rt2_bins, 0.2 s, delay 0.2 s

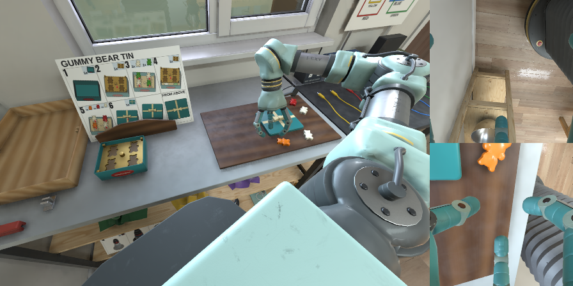R 298 -465 88, -35 5 -93, -65 71 28, 53, tips 0 -34 147, 29 17 147, -30 17 146. L 223 429 169, 0 0 -100, 30 -95 0, 142, tips 0 82 147, 71 -41 147, -71 -41 147. Base. Head -37 50. Camera 84 -47 526, 51 -39 -77, -61 -80 0

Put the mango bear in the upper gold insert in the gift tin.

0 121 115 124 121 130 112 160 128 128 128 128 128 128 128 128 128 128 128 128 128 128 128 0 128 128 128 128 128 128 128 128 128 128 128 128 128 128
